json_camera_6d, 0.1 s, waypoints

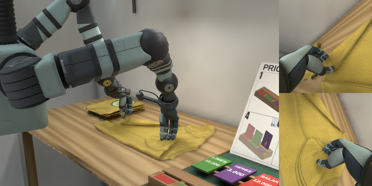R 83 146 1261, -14 99 -1, 37 7 93, 32, tips 12 17 104, 17 61 105, 4 62 105, -11 62 102. L -52 80 1464, 9 95 30, -43 31 -85, 32, tips 13 -17 104, 18 -62 105, 3 -62 105, -11 -63 102. Base. Camera 465, -5 -97 -23
{"right": {"position": [0.083, 0.146, 1.261], "rotation": [-0.918, -0.129, 0.376, 0.370, 0.068, 0.927], "gripper": 0.032, "thumb": [0.012, 0.017, 0.104], "index": [0.017, 0.061, 0.105], "middle": [0.004, 0.062, 0.105], "ring": [-0.011, 0.062, 0.102]}, "left": {"position": [-0.052, 0.080, 1.464], "rotation": [0.898, 0.048, -0.436, -0.429, 0.306, -0.850], "gripper": 0.032, "thumb": [0.013, -0.017, 0.104], "index": [0.018, -0.062, 0.105], "middle": [0.003, -0.062, 0.105], "ring": [-0.011, -0.063, 0.102]}, "base": [0.000, 0.000, 0.000]}

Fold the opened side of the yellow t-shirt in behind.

{"right": {"position": [0.085, 0.141, 1.263], "rotation": [-0.917, -0.126, 0.379, 0.373, 0.065, 0.925], "gripper": 0.033, "thumb": [0.012, 0.017, 0.104], "index": [0.017, 0.061, 0.105], "middle": [0.003, 0.063, 0.105], "ring": [-0.010, 0.062, 0.102]}, "left": {"position": [-0.052, 0.080, 1.463], "rotation": [0.898, 0.048, -0.437, -0.429, 0.306, -0.850], "gripper": 0.032, "thumb": [0.013, -0.017, 0.104], "index": [0.018, -0.063, 0.105], "middle": [0.004, -0.062, 0.105], "ring": [-0.011, -0.063, 0.102]}, "base": [0.000, 0.000, -0.001]}
